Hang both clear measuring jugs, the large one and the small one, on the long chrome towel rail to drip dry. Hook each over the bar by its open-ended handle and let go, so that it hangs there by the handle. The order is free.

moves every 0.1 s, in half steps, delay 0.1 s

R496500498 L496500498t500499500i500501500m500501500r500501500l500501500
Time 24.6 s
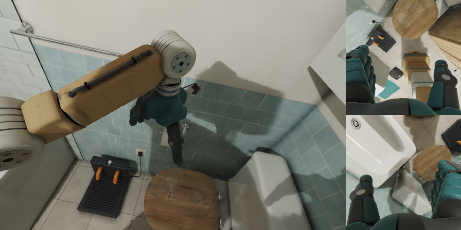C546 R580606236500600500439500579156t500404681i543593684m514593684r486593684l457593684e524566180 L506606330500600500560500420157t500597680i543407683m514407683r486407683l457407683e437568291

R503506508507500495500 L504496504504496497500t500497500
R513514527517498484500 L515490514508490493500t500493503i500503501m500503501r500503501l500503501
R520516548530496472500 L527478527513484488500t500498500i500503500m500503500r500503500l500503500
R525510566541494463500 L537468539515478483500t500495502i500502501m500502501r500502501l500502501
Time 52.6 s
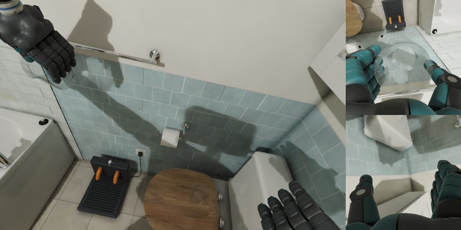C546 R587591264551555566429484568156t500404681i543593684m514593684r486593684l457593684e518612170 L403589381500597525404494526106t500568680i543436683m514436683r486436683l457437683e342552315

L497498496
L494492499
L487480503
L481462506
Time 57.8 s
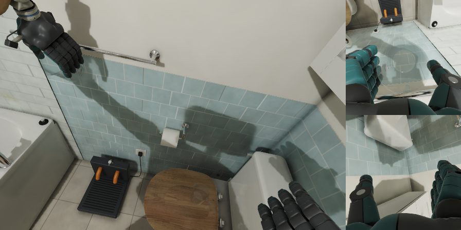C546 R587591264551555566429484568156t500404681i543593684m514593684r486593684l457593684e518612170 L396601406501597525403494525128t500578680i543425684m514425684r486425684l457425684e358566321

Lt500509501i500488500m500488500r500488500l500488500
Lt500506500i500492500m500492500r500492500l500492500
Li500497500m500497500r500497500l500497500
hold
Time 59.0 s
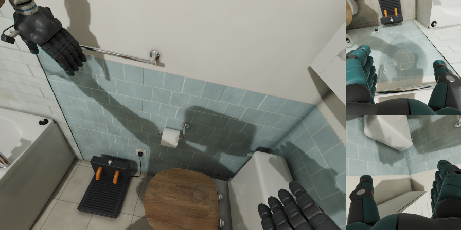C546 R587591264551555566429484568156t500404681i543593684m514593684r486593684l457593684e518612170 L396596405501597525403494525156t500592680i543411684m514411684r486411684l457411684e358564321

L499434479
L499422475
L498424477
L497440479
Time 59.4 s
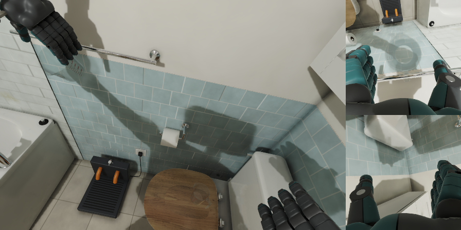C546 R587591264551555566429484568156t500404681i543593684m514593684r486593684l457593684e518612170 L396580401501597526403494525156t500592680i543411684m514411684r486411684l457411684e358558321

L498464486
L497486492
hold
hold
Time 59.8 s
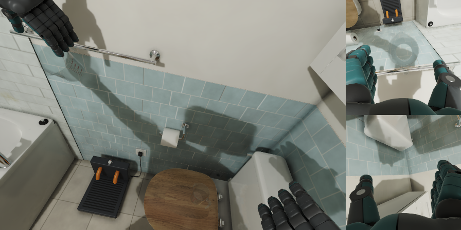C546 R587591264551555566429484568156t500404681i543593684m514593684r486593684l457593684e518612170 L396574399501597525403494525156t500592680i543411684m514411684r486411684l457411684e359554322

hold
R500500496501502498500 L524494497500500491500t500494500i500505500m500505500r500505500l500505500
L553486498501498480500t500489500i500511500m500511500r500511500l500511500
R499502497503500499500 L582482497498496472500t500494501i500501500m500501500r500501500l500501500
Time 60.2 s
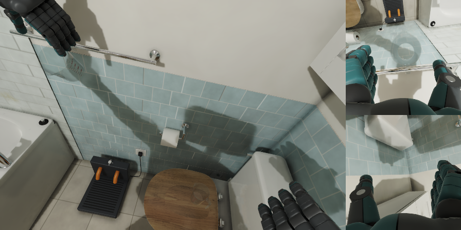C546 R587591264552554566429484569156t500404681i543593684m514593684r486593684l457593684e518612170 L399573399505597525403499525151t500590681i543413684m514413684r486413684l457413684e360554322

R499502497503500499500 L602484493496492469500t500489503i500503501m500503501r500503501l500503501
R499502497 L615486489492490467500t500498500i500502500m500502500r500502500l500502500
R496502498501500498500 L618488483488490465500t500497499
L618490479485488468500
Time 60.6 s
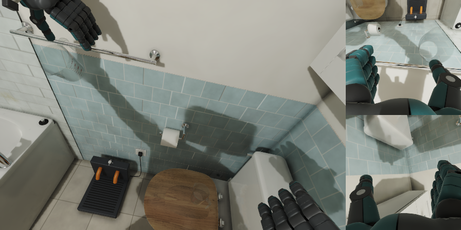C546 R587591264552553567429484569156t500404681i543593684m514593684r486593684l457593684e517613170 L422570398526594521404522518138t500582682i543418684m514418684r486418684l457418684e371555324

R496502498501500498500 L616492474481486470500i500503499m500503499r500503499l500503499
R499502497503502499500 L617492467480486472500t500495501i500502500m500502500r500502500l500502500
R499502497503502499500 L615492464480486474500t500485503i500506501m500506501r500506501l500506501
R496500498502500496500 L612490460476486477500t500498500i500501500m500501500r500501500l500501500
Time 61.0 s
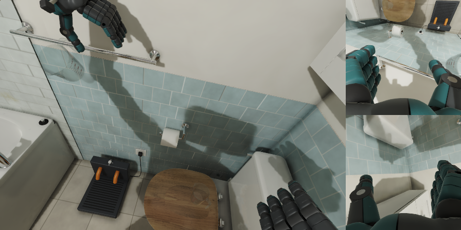C546 R586591264553552567430483569156t500404681i543593684m514593684r486593684l457593684e516614170 L449568393544589512410544503132t500580681i543422684m514422684r486422684l457422684e384555325

R496500498502500496500 L613486454474486480500t500493500i500503500m500503500r500503500l500503500
R499500497 L610482450475488483500t500507498i500499499m500499499r500499499l500499499
R499500497503502499500 L608478447477488484500
L603472442478488487500
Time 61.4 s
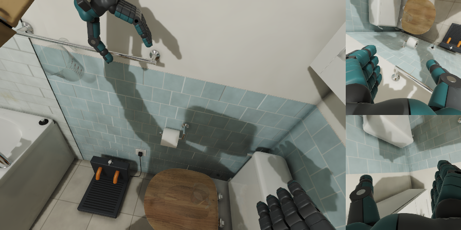C546 R586591264555550567430484569156t500404681i543593684m514593684r486593684l457593684e515615170 L473564384555583500418554484125t500575681i543424684m514424684r486424684l457424684e399555324

R496500498501500498500 L600468439479490489500t500504499
R497500496501500498500 L598462435479492492500
R499502497503500499500 L595458431479492492500
R499502497503500499500 L589454431483492494500
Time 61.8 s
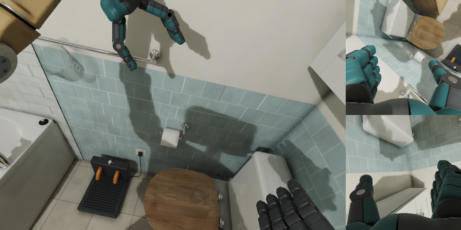C546 R586591264556549567430484570156t500404681i543593684m514593684r486593684l457593684e514615171 L495557371561579491423556468131t500580680i543423683m514423683r486423683l457423683e413551321

L579454432484494496500
R496500498501500498500 L562458439488496496500
L544468453493496496500
R496500498501500498500 L520484474
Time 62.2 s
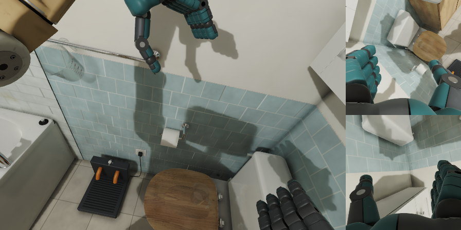C546 R586591265556548568430484569156t500404681i543593684m514593684r486593684l457593684e513616171 L512547358563576485426553459132t500580680i543423683m514423683r486423683l457423683e425544316

L505494491
hold
hold
L497502496500500500500
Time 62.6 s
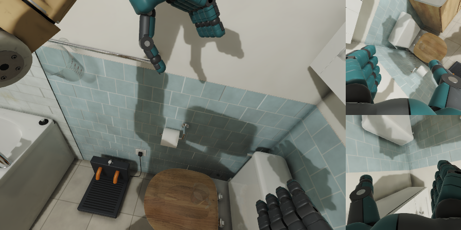C546 R585591265556547568430484569156t500404681i543593684m514593684r486593684l457593684e513617171 L513546356564575485427553458132t500580680i543423683m514423683r486423683l457423683e427543314

hold
R499500497
L497504496
L497508496
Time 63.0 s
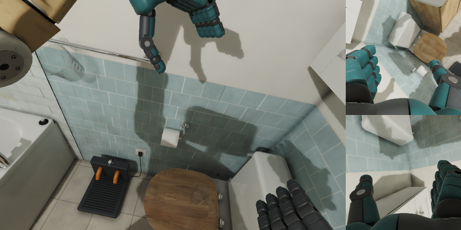C546 R585591265556547568430484569156t500404681i543593684m514593684r486593684l457593684e513616171 L513546356564576485427553458132t500580680i543423683m514423683r486423683l457423683e427543314

R499500497e507500504 L497512496e504504497
Re511504505 L498514495e506506496
R499500497e512506506 L498518495e506510496
R499498497e512504506 L498518495e505512498
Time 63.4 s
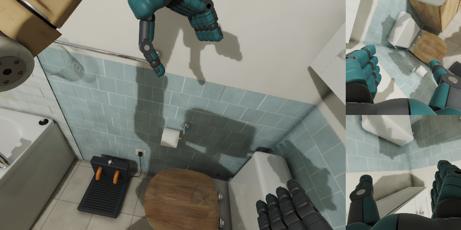C546 R586591265556547568430484569156t500404681i543593684m514593684r486593684l457593684e514617171 L513548356564576485427553458132t500580680i543423683m514423683r486423683l457423683e427546315

Re514506507 L497522496e505516498
Re516508508 L497526496e505520498
R499500497e518508509 L497530496e505522498
Re518508509 L498532495e505524498
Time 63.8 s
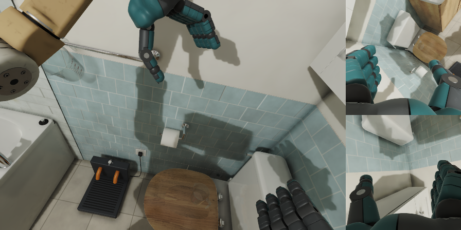C546 R585591265556547568430484569156t500404681i543593684m514593684r486593684l457593684e516619172 L513554356564576485427553458132t500580680i543423683m514423683r486423683l457423683e427551315

Re520510510 L498534495e505528498
R499500497e520510510 L497536496e505530498
Re521510511 L497538496e505532498
Re521510511 L497540496e505536498
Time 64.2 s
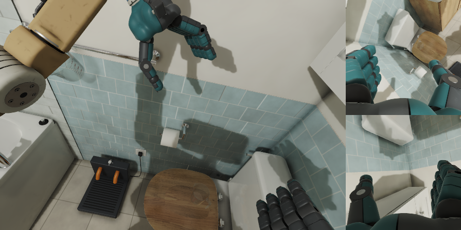C546 R585590265556547568430484569156t500404681i543593684m514593684r486593684l457593684e520622173 L513561356564576485427553458132t500580680i543423683m514423683r486423683l457423683e427559315

Re521510511 L498544495e507538499
Re521510511 L500544496e506538501
R499500497e521510511 L497544496e506540501
Re521510511 L497546496e506542501
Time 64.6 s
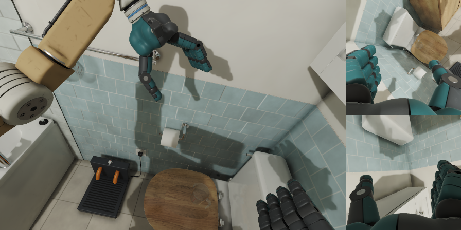C546 R585590265556547568430484569156t500404681i543593684m514593684r486593684l457593684e525625175 L514571356564576485427553458132t500580680i543423683m514423683r486423683l457423683e427569316

Re521510511 L497546496e506544501
Re521508513 L500548496e506544501
Re519508512 L498548495e505544503
Re519508512 L497548496e505544503
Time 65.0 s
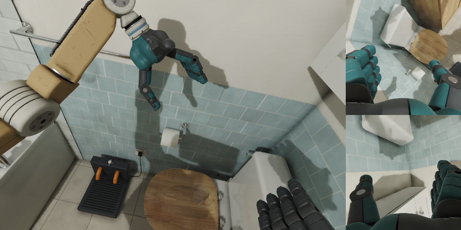C546 R586590265556547568430484569156t500404681i543593684m514593684r486593684l457593684e529627177 L514581356564576485427553458132t500580680i543423683m514423683r486423683l457423683e427580317

Re519508512 L497548496e505544503
Re517508511 L499546497e505542503
Re517506511 L497540496e506536501
Re516506513 L497540496e505538503
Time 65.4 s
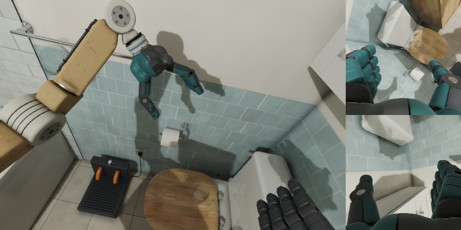C546 R586590265556547568430484569156t500404681i543593684m514593684r486593684l457593684e533629179 L514591356564576485427553458132t500580680i543423683m514423683r486423683l457423683e427591318

Re514508512 L497538496e508538502
Re514508512 L499540497e508538502
Re514506512 L499540497e507538504
Re514506512 L497538496e507538504
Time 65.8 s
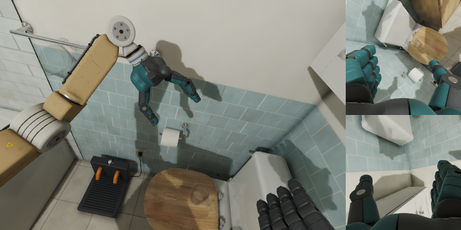C546 R585590265556547568430484569156t500404681i543593684m514593684r486593684l457593684e537631181 L514599356564576485427553458132t500580680i543423683m514423683r486423683l457423683e427600320

Re514506512 L497536496e507536504
R499502497502500501500e512506513 L498534495e510534503
R499500497e510506512 L500530496e510530503
Re508506511 L499526497e508526502
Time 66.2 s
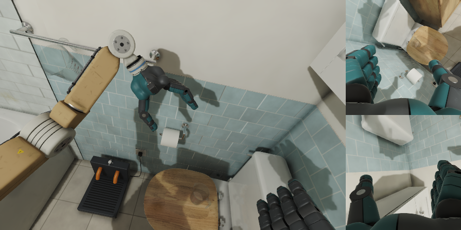C546 R586590265556547568430484569156t500404681i543593684m514593684r486593684l457593684e540633183 L513607356564576485427553458132t500580680i543423683m514423683r486423683l457423683e427610321

Re506504510 L497524496e505522503
R499502497e504504509 L497522496e505520503
R499502497e503504508 L497520496e506518501
Re503506508 L497516496e506514501
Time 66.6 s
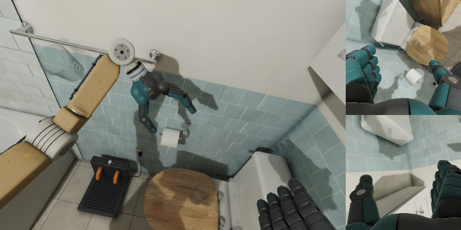C546 R585590265556547568430484569156t500404681i543593684m514593684r486593684l457593684e542633184 L513612356564576485427553458132t500580680i543423683m514423683r486423683l457423683e427616322

R499502497 L499512497
L500510496
Re500502504 L498506495e505502498
hold
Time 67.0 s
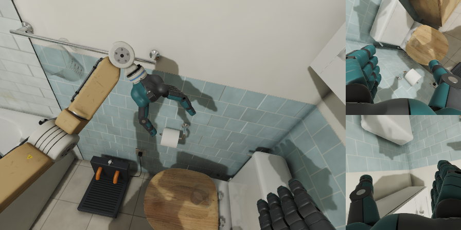C546 R585590265556547568430484569156t500404681i543593684m514593684r486593684l457593684e542634185 L513614356564576485427553458132t500580680i543423683m514423683r486423683l457423683e427619323

hold
hold
hold
hold
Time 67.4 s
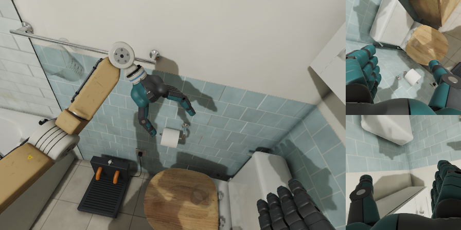C546 R586590265556547568430484569156t500404681i543593684m514593684r486593684l457593684e543634185 L513614356564576485427553458132t500580680i543423683m514423683r486423683l457423683e427619323

hold
L499504497
R499500497e500500504 L499508497e505504498
Re501500507 L499512497e507508499
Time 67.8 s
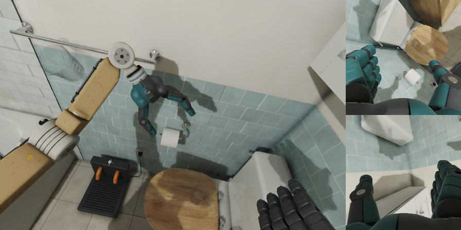C546 R586590265556547568430484569156t500404681i543593684m514593684r486593684l457593684e543634185 L513614356564576485427553458132t500580680i543423683m514423683r486423683l457423683e427619323

L499514497e506512501
Re503502508 L499514497e506512501
R497500496e503502508 L497518496e506516501
Re504502511 L499524497e505522503
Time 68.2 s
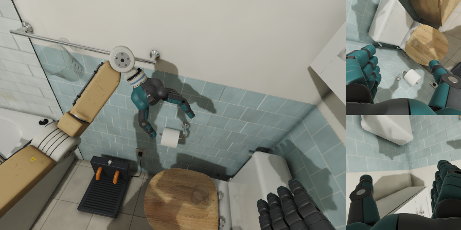C546 R586590265556547568430484569156t500404681i543593684m514593684r486593684l457593684e543634186 L513617356564576485427553458132t500580680i543423683m514423683r486423683l457423683e427623323

Re504502511 L498528499e507526504
R499500497e504502511 L498530499e507528504
Re505502512 L499530497e507530504
Re505502512 L497532496e507534504
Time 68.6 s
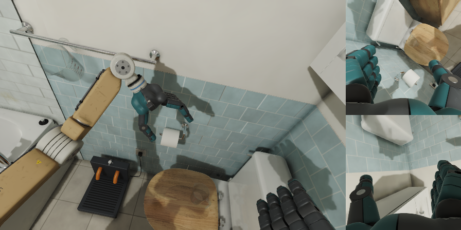C546 R586590265556547568430484569156t500404681i543593684m514593684r486593684l457593684e545635187 L514623356564576485427553458132t500580680i543423683m514423683r486423683l457423683e427629324

Re504504513 L499538497e506538505
R499498497e504504513 L499538497e508540506
Re504504515 L499540497e508542506
Re504506515 L499542497e507544508
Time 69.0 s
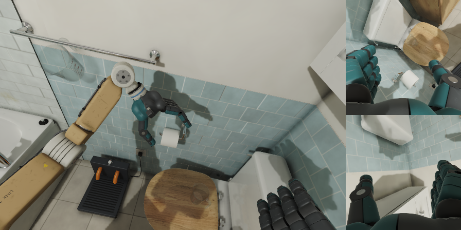C546 R585590265556547568430484569156t500404681i543593684m514593684r486593684l457593684e546635189 L514632356564576485427553458132t500580680i543423683m514423683r486423683l457423683e427638326

Re504506515 L499542497e507544508
Re504506515 L499546497e507546508
Re501506516 L499546497e507546508
Re501506516 L499546497e506548510
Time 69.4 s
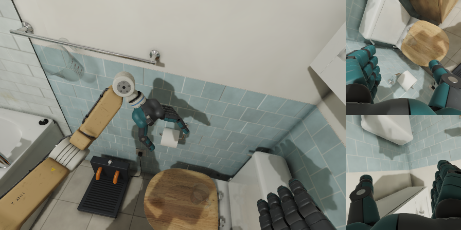C546 R585590265556548568430484569156t500404681i543593684m514593684r486593684l457593684e547636192 L514641356564576485427553458132t500580680i543423683m514423683r486423683l457423683e427649329

Re501506516 L497546496e506548510
Re499506515 L499546497497500501500e506548510
Re499506515 L499546497e506548510
Re498506517 L499546497e506550510
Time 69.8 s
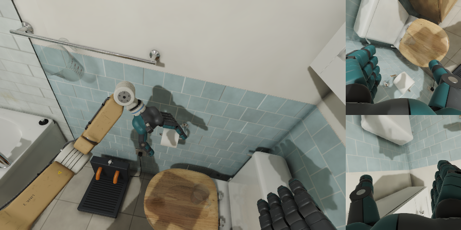C546 R585590265556548568430484569156t500404681i543593684m514593684r486593684l457593684e547637194 L514651356563576484427553457132t500580680i543423683m514423683r486423683l457423683e427660331

Re496506516 L499546497e505550512
Re496506516 L499546497e505550512
Re495506515 L499544497e505548512
Re495506515 L499542497e506548510
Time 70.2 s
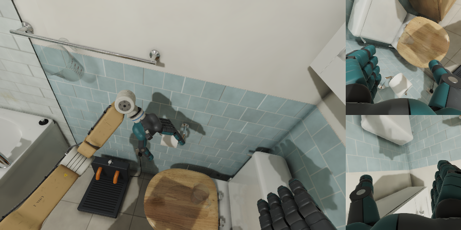C546 R585590265556548568430484569156t500404681i543593684m514593684r486593684l457593684e547638197 L514661356563576484427553457132t500580680i543423683m514423683r486423683l457423683e427671334

Re493506514 L499540497e506546510
R499502497e493508514 L499540497e506544510
Re493506514 L499538497e506542510
Re492506512 L497534496e506542510
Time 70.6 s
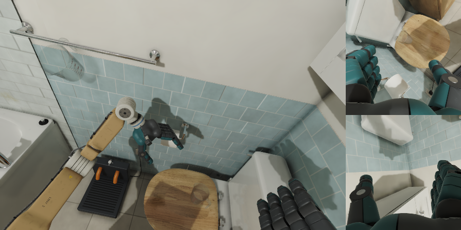C546 R585590265556548568430484569156t500404681i543593684m514593684r486593684l457593684e545638200 L514670356563576484427552457132t500580680i543423683m514423683r486423683l457423683e426681337

Re492506512 L496532498e508538511
R499502497e493506510 L499530497e507536508
R499502497e494506508 L499526497e505530507
Re494506508 L499524497e506528505
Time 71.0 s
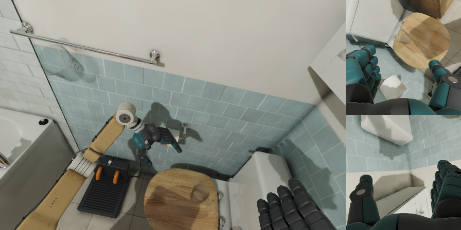C546 R585590265556548568430484569156t500404681i543593684m514593684r486593684l457593684e543639202 L513677356563576484427552457132t500580680i543423683m514423683r486423683l457423683e426690339

Re495506506 L499522497e506526505
R501504498e495506506 L499520497e504522504
R499504497e496506504 L499514497503500499500e504518504
Re497506505 L499512497e505516503
